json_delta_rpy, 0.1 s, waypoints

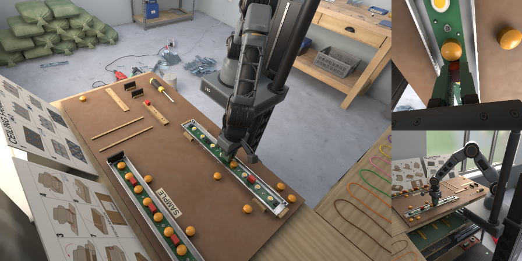R 394 299 58, 0 0 -100, 100 0 0, 13. Base. Camera 850 581 680, -50 -50 -71, -77 64 9

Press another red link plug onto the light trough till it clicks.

{"arm": {"position": {"x": 0.0, "y": 0.1, "z": -0.1}, "rotation": {"roll": 0.3, "pitch": -0.1, "yaw": -0.2}, "grip": 0.22}}
